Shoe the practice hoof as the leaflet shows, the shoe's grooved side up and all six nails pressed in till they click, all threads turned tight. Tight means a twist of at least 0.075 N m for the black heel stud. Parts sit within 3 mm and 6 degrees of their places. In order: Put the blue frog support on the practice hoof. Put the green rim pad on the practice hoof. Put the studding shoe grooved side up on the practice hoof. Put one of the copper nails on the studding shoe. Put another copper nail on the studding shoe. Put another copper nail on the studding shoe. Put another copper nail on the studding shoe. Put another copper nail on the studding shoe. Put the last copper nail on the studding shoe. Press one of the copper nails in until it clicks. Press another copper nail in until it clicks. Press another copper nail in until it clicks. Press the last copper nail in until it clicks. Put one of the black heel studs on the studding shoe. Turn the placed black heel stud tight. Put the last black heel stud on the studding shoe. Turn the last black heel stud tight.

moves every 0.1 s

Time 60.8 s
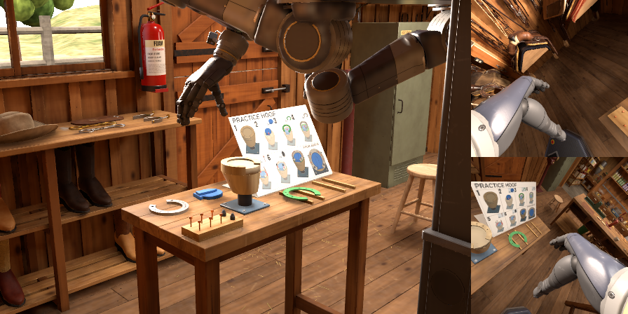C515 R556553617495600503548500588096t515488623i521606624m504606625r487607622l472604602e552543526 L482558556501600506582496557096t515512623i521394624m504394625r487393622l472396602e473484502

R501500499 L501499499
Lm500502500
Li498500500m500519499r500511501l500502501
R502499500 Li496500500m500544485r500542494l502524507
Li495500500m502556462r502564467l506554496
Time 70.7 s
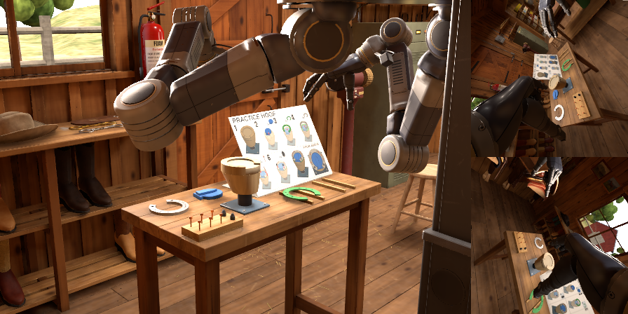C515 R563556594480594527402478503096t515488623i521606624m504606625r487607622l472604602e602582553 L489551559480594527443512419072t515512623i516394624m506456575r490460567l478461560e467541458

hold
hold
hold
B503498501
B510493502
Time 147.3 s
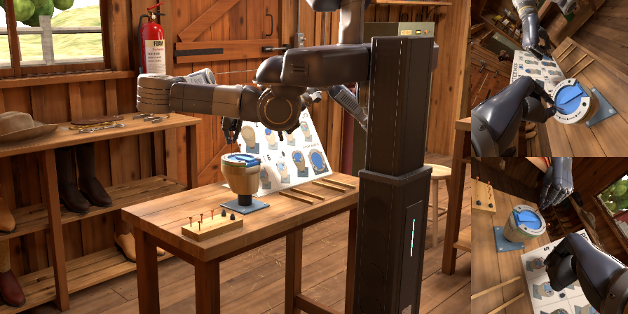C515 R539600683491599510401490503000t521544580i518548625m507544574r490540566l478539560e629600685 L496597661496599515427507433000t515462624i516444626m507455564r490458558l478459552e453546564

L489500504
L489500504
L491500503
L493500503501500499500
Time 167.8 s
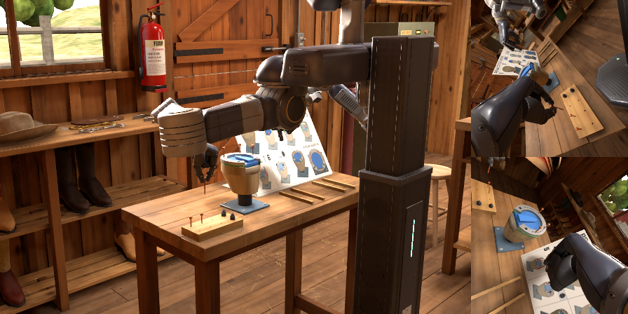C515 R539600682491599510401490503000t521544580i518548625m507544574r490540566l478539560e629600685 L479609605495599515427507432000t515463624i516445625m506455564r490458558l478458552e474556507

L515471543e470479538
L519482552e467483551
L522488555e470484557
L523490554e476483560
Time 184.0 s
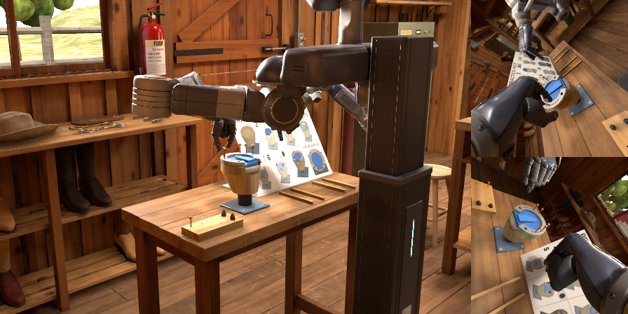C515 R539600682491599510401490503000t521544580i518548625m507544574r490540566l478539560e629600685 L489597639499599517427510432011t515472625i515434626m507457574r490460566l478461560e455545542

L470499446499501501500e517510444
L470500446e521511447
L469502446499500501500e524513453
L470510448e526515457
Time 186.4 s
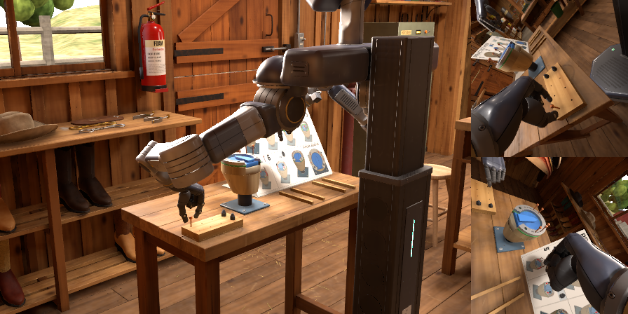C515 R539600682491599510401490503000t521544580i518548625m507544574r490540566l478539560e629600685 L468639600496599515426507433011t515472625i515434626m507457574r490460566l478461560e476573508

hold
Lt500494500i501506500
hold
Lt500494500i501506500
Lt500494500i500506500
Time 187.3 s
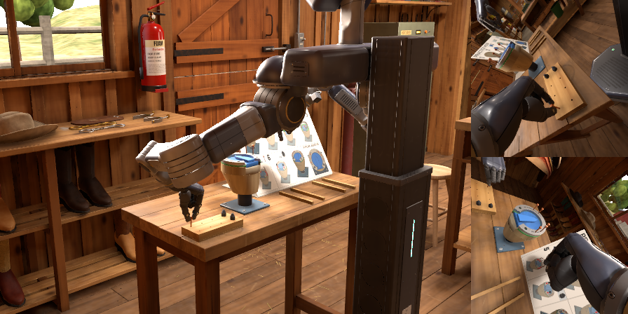C515 R539600682491599510401490503000t521544580i518548625m507544574r490540566l478539560e629600685 L468639600496599515426507433000t515463625i516444626m507457574r490460566l478461559e476573508

Lt501491496i501509496m500500497r500500497l501500497
Li501507497
Li501507498m500500497r500500497
Lt501492498i501508498m500500497r500500497l500500498
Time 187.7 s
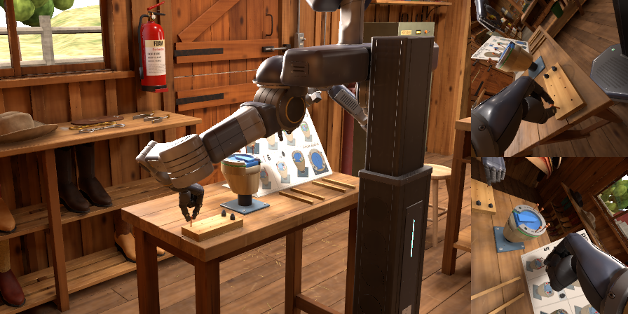C515 R539600682491599510401490503000t521544580i518548625m507544574r490540566l478539560e629600685 L468639600496599515426507433000t515462624i516444626m507457570r490460563l479461557e476573508

Lm500500497l500500498
Lm500500497r500500497l500499498
Lm500500497r500499497l501499498
hold
Lm500499498l500499498
hold
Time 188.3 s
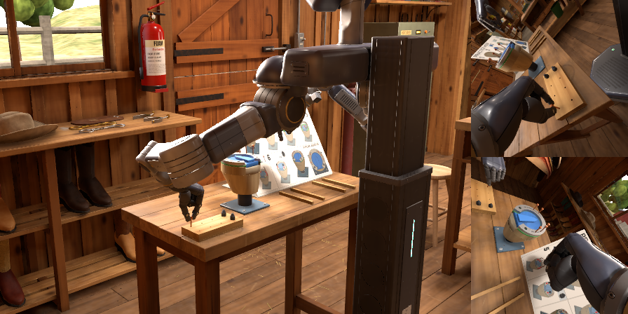C515 R539600682491599510401490503000t521544580i518548625m507544574r490540566l478539560e629600685 L468639600496599515426507433000t515463625i516445626m507456565r490459558l479459553e476573508

Lm500499499r500499499
hold
L501492500e498493500
L501480500e497487499
L501465500e497481497
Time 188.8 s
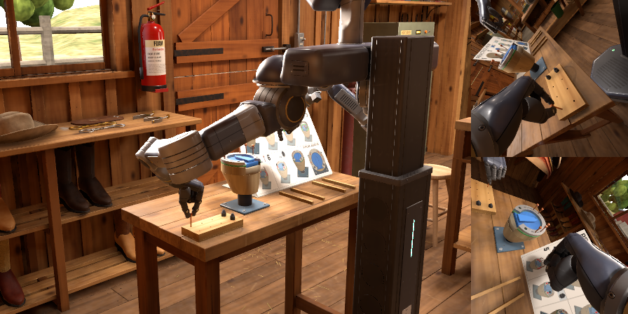C515 R539600682491599510401490503000t521544580i518548625m507544574r490540566l478539560e629600685 L468635600495599515426507433000t515463625i516445626m507455565r490458558l478459552e476570508

L501452499e497476497
L504445504e495474500
L511444514e490473507
L519452528e482473517
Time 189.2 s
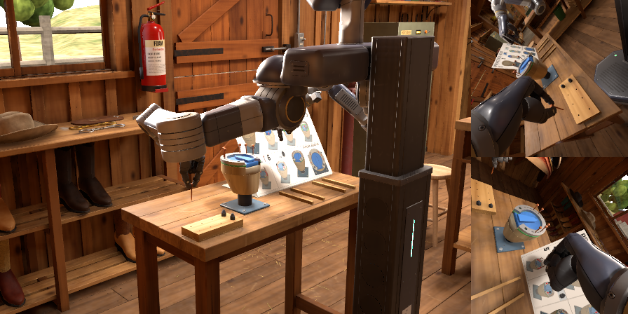C515 R539600682491599510401490503000t521544580i518548625m507544574r490540566l478539560e629600685 L470612603495599515426506433000t515463625i516445626m507455565r490458558l478459552e473559507

L527466542e474479531
L532477551e470482544
L534484554e471482551
L535488554e475482556
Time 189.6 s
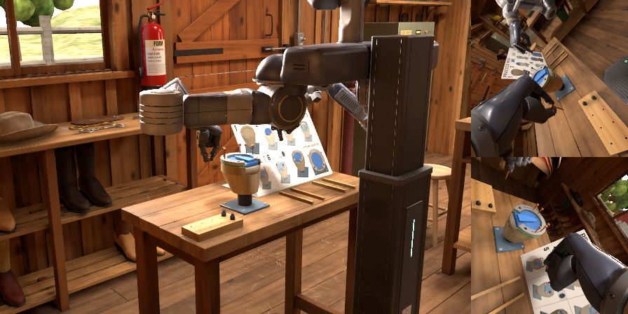C515 R539600683491599510401490503000t521544580i518548625m507544574r490540566l478539560e629600685 L482600624495599514426506433000t515463625i516445626m507455565r490458558l478459552e461549525

L536489554e480482561
L535489553e486484562
L533490551e493484562
L527495542e498488551
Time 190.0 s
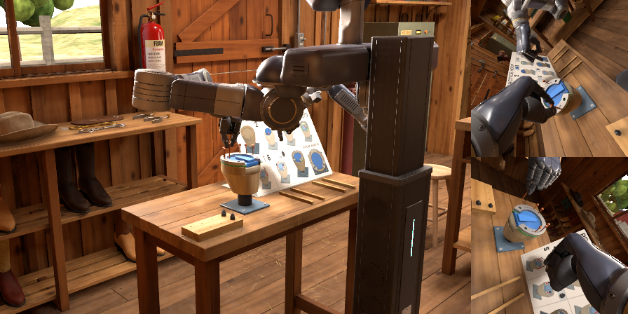C515 R539600683491599510401490503000t521544580i518548625m507544574r490540566l478539560e629600685 L497596648495599514426506433000t515463625i516445626m507455565r490458558l478459552e454541553

L517502527e500496533
L508505513e500502517
L503503503e500502506
hold
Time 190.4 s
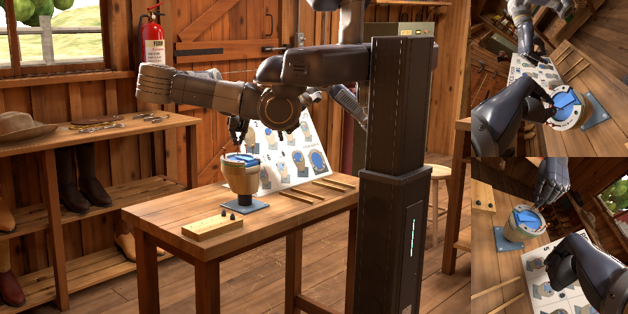C515 R539600683491599510401490503000t521544580i518548625m507544574r490540566l478539560e629600685 L502597656495599514426506432000t515463625i516445626m507455565r490458558l478459552e454540562

L500499499
Lt502492498r499499499
hold
hold
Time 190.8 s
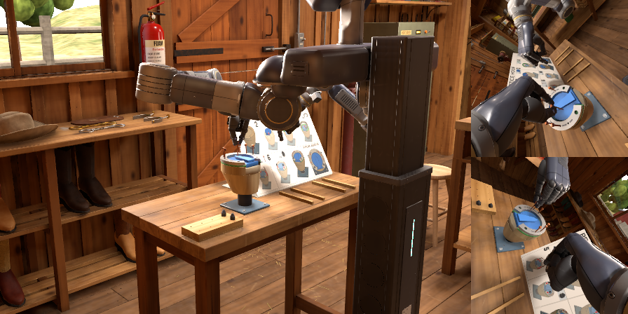C515 R539600683491599510401490503000t521544580i518548625m507544574r490540566l478539560e629600685 L502596656495599514427506432000t516463625i516445626m507455565r490458557l478459552e454540562

hold
hold
hold
L500500498
hold
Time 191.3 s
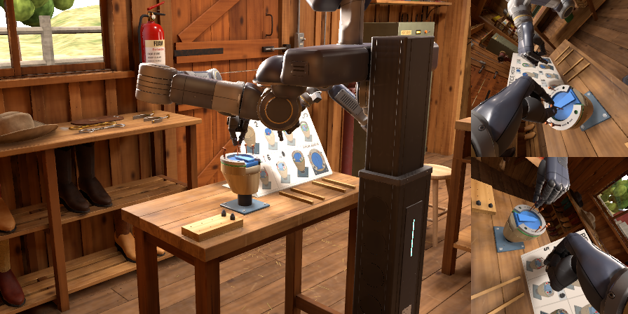C515 R539600683491599510401490503000t521544580i518548625m507544574r490540566l478539560e629600685 L501597656495599515427506432000t516463625i516445626m507455565r490458557l478459552e454540562

hold
hold
L496500497
L491500495499500500500
L488500493
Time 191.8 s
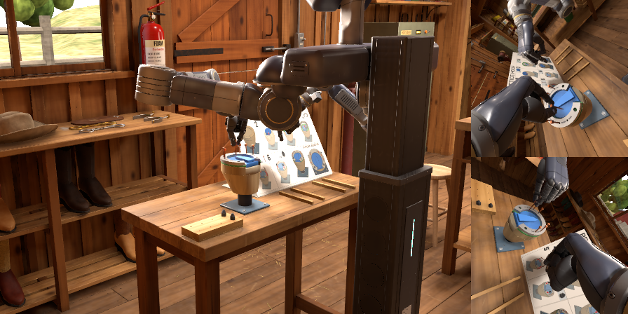C515 R539600683491599510401490503000t521544580i518548625m507544574r490540566l478539560e629600685 L499597655495599514426506432000t516463625i516445626m507455565r490458557l478459552e454541560

L488500493499500499500
L490500494
L492500495499500500500
L496501497
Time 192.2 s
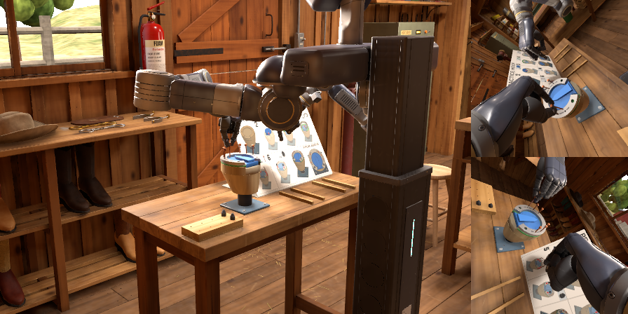C515 R539600682491599510401490503000t521544580i518548625m507544574r490540566l478539560e629600685 L495597653496599513426506432000t516463625i516445626m507455565r490458557l478459552e453543557

L499502499
L500504499e500500501
L501505499e500499501
L501505499
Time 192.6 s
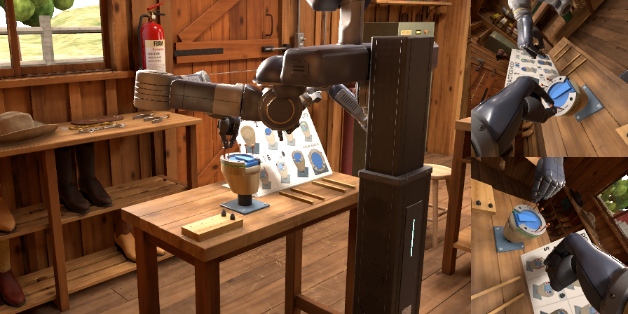C515 R539600683491599510401490503000t521544580i518548625m507544574r490540566l478539560e629600685 L494599653496599512427506432000t516463625i516445626m507455565r490458557l478459552e453543557

L501507499
L501508499
L502507499
L501505499
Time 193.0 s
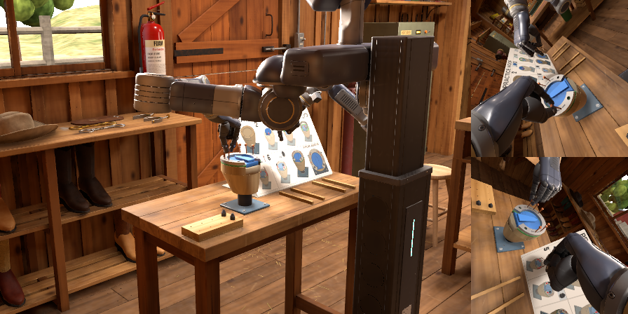C515 R539600683491599510401490503000t521544580i518548625m507544574r490540566l478539560e629600685 L495602653496599512427506432000t516463625i516445626m507455565r490458557l478459552e453545557

L500504499
L500502499
hold
hold
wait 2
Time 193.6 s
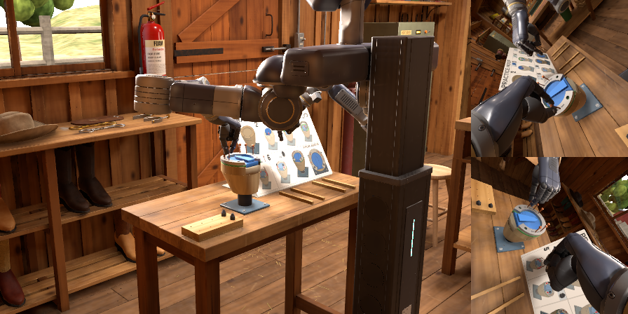C515 R539600683491599510401490503000t521544580i518548625m507544574r490540566l478539560e629600685 L494603653496599512427506432000t516463625i516445626m507455565r490458557l478459552e453546557

R492498496499496502500 Lt501496499i501504499
R482496491497490505500 Lt500499500i500501500
R471494487495484508500 Lt500502500i500499500
R463493485494480510500 L500499499t500503500i500497500
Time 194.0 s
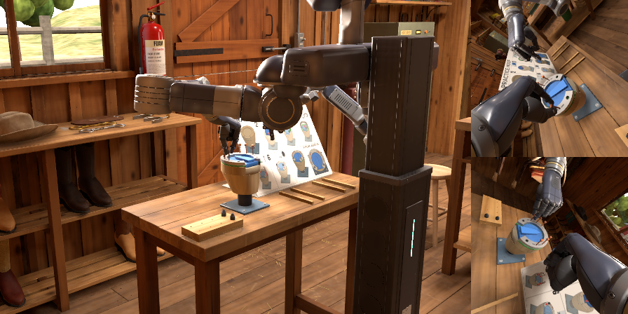C515 R529598678481598502403481485000t521544580i518548625m507544574r490540566l478539560e624601686 L494603652496599512427505432000t516464625i516444626m507455565r490458557l478459552e453546557

R461493484494479510500 L500491495500498500500t500504500i499496500
R465494485494481510500e476500507 L498484488499495499500t500507499i499492499m500500502r500500502l500500502
R476498488496487507500 L494491470499486498500i499492499l500500503
R487503493498493504500 L491502452498477497500m500502505r500502506l500501503e510491443
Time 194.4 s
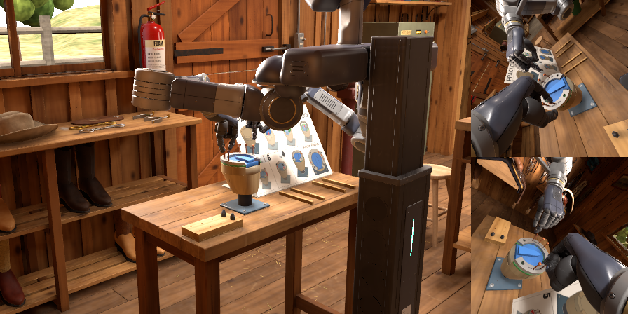C515 R515597672471595488412469464000t521544580i518548625m507544574r490540566l478539560e614601689 L492600643496599510438506421010t515471624i515436625m507455567r490458559l478459554e454542549

R495503495499497502500 L490509443498472497500i500498500m500502505l500500503e517496433
L490514445498471497500m500500503r500500503l500500502e523500435
L492522457497470497500m499500502r500500502e522492455
L495529470496470497500m499500502r500500502l500500502e515490476
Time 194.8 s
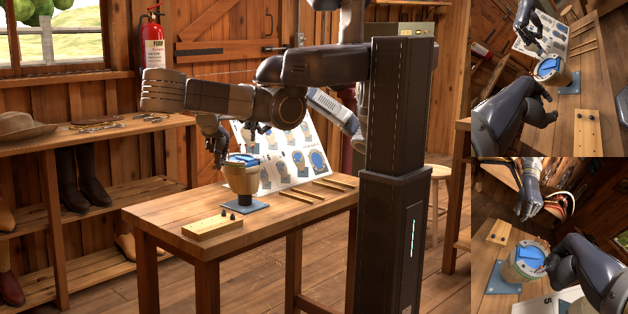C515 R514597671470595487413468463000t521544580i518548625m507544574r490540566l478539560e613602688 L489608621497600505480504402011t515472624i515435625m506457571r490459564l478459557e464539522

L499532485496474497500m500500502e501512492
L502533497497477498500m500500502r500500502e490537504
L502532502498479499500m500499502l501501501e489549511
L502527505499483500500e492547512
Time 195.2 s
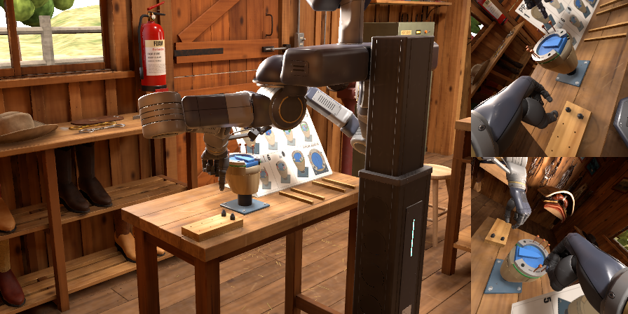C515 R514598671471595487413468464000t521544580i518548625m507544574r490540566l478539560e613602688 L489623620501600501514501401011t515472624i515435625m506457573r490459566l478460559e463552522

L503521506499487500500e495540514
L503511505499493501500e496523512
L501503502500498501500l501501501
L500499500
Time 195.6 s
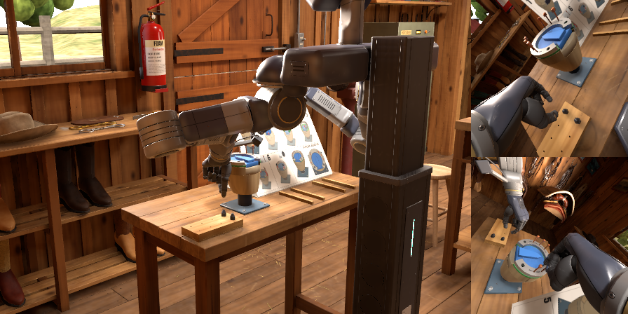C515 R514597671470595487413468463000t521544580i518548625m507544574r490540566l478539560e613602688 L490627621500600500523500403011t515472624i515435625m506456574r490459566l479461559e461563525

hold
hold
Lt499504501i499494501
Lt499516502i499481502
Lt499530501i499470500
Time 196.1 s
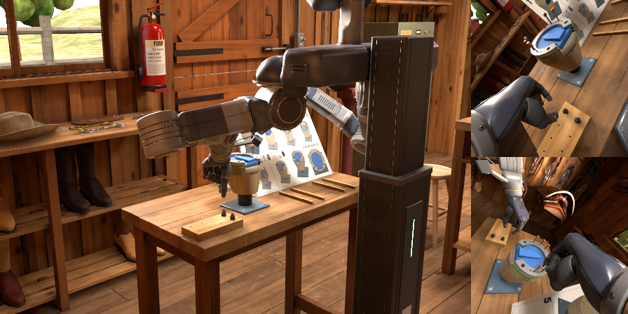C515 R514597671470595487413468463000t521544580i518548625m507544574r490540566l478539560e613602688 L490627621500600500522500403019t515477625i515428627m506456574r490459566l479461560e461563525

Lt500533499i500469498
Lt501526497i501477496
hold
hold
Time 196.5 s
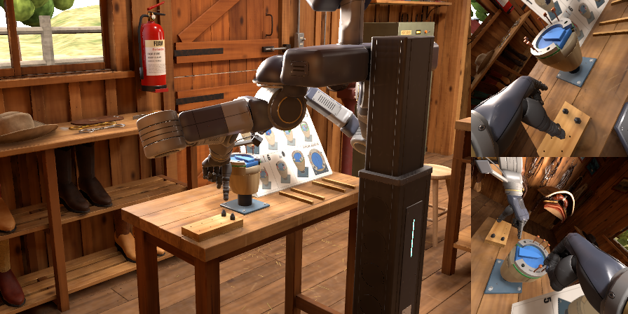C515 R514597671470595487413468463000t521544580i518548625m507544574r490540566l478539560e613602688 L490627621500600500522500403069t515510624i515397625m506456574r490459566l479461560e461563525

hold
R501503499 Lt500497501i500504501
R501506499 Lt500489501i500512501
R501507500
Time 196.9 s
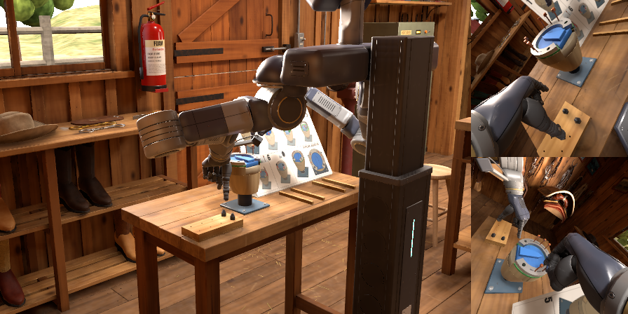C515 R514599671470595487413468463000t521544580i518548625m507544574r490540566l478539560e614603688 L490627621500600500522500403063t515508624i515403626m506456574r490459566l479461560e461563525

R501509500 Lt500488500i500507499
R501511499 Lt500491496i500507490
R501513499 Lt500489490i500510485
R501516500 Lt500488483i500510483
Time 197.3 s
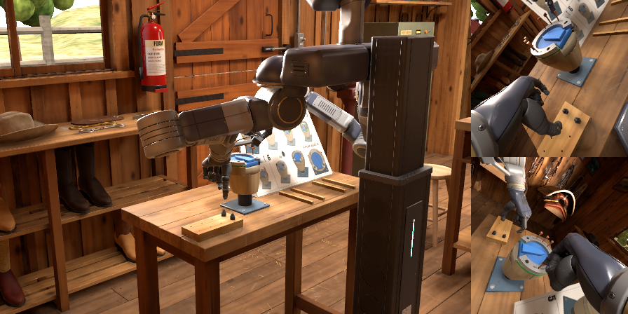C515 R514603671470595487413467464000t521544580i518548625m507544574r490540566l478539560e615606685 L490627621500600500522500403041t516493621i515417618m506456574r490459566l479461560e461563525

R501518500i499499500 Lt500491486i501509490
R500518500 Lt501489491i502510496
R500516499 Lt501489497i501510499
R501513499 Lt501490499i500505500
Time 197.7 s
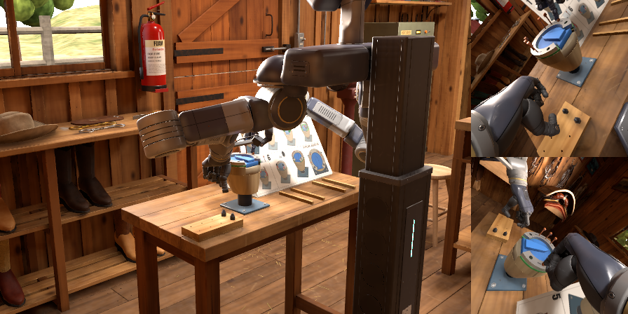C515 R514607671469594487413466464000t521544580i517547624m507544574r490540566l478539560e616609681 L490627621500600500522500403021t517479607i517429608m506456574r490459566l479461560e461563525

Lt500498500i500504500
Ri499501500 Lt500501500
hold
Ri499502501 Lt500497500
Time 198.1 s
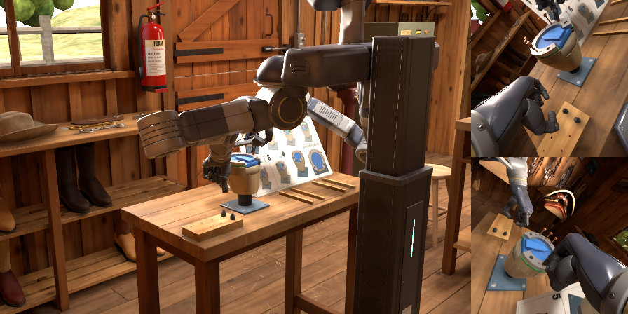C515 R514607671469594487413466464000t521544580i517547624m507544574r490540566l478539560e616609681 L490627621500600500522500403017t517477607i517433608m506456574r490459566l479461560e461563525

Lt500499499i500502499r500500499l500500499
Lt500497500i500500499r500501500l500500499
Lt500499499i500502499r500500499
Ri500499500 L500500501t501499500i500499500r500500501l500500501
Ri499500500 Li500499501
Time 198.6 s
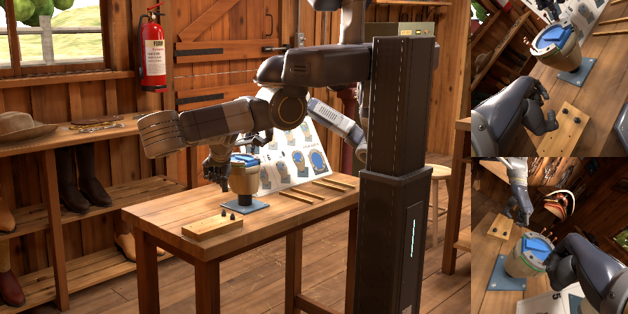C515 R514607671469594487413466464000t521544580i517548625m507544574r490540566l478539560e616609681 L490627621500600500522500403013t517474606i517434607m506456574r490460566l479461559e461563525

Ri500499500 L499500501
hold
Lr500500499
hold
R500509500
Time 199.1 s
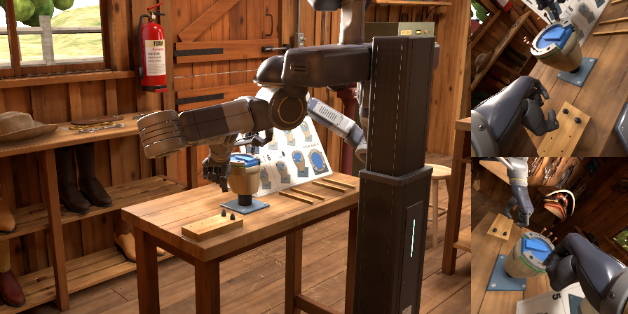C515 R514607671469594487413466464000t521544580i517548625m507544574r490540566l478539560e616609681 L490627621500600500522500403014t518474606i517433608m506456574r490460566l479461560e461563526

R500502500
R500490500
R500474499e496483518
R496470503
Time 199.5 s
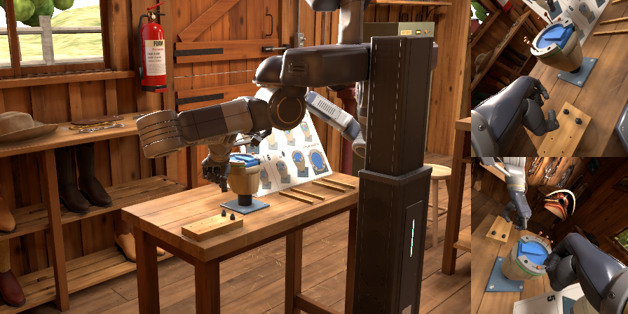C515 R514600672470595487413468463000t521544580i517548624m507544574r490540566l478539560e614605686 L489627622500600500522500403014t518474606i517433608m506456574r490460566l479461560e461563525

R488482510
R486494512
R493502506500500501500
R499507501
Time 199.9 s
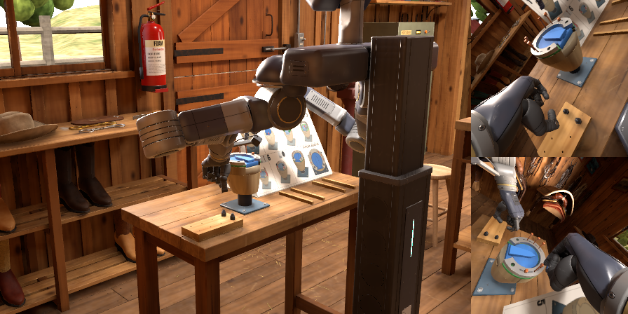C515 R509599675470595487413468463000t521544580i517548624m507544574r490540566l478539560e610601690 L489627622500600500522500403014t518474606i517433608m506456574r490460566l479461560e461563525

R502509499
R502510499
R501512499
R500517500
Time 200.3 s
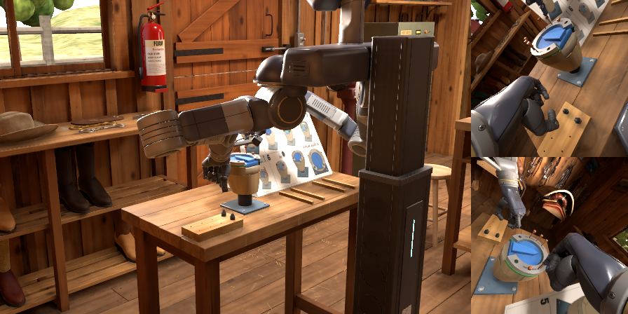C515 R509602675469594487413466464000t521544580i517548625m507544574r490540566l478539560e611604687 L490627621500600500522500403014t518474606i517433608m506456574r490460566l479461560e461563525

R500519500
R501524501
R500529501e504508492 L500501501
R499530501
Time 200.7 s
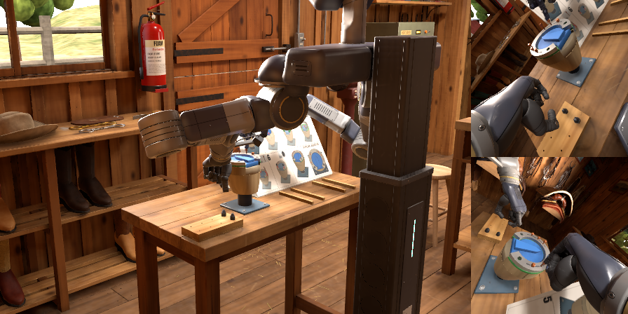C515 R510607675468594487413466464000t521544580i517550625m507544574r490540566l478539560e613606685 L490627621500600500522500403014t518474606i517433608m506456574r490460566l479461560e461563526

Ri501495499
hold
hold
hold
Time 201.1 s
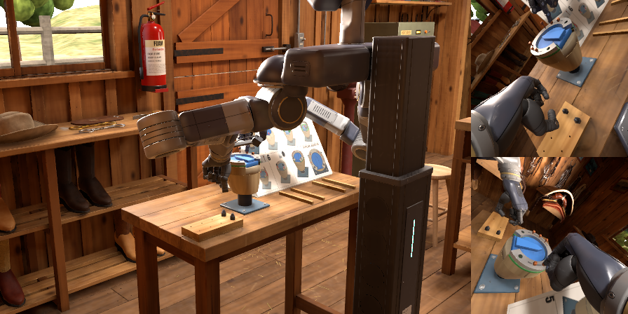C515 R509607675468594487413465464000t521544580i518546624m507544574r490540566l478539560e613607684 L490627621500600500522500403014t518474606i517433608m506456574r490460566l479461560e461563526

hold
R500506500
R500497500
R500482500i500501500
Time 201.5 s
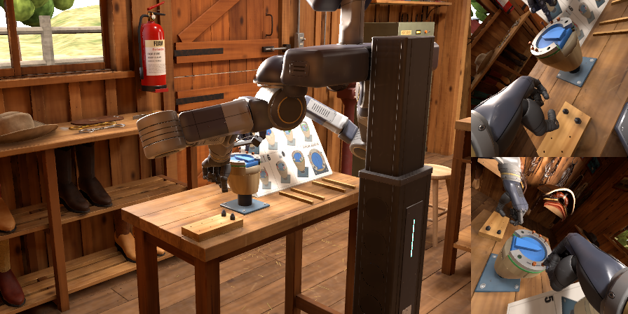C515 R509606675470595487413467463000t521544580i518546624m507544574r490540566l478539560e612606685 L489627622500600500522500403014t518474606i517433608m506456574r490460566l479461560e461563526

R499469500
R491475501
R482488504
R485499503
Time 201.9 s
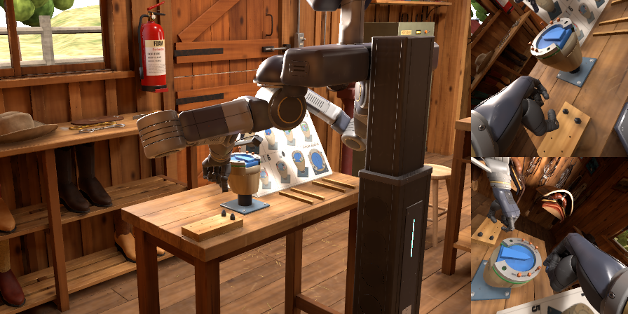C515 R503597677470595487413468463000t521544580i518545624m507544574r490540566l478539560e606599692 L490627621500600500522500403014t518474606i517433608m506456574r490460566l479461560e461563525

R495506501
R501508500
R502508499
R502511499e504504497
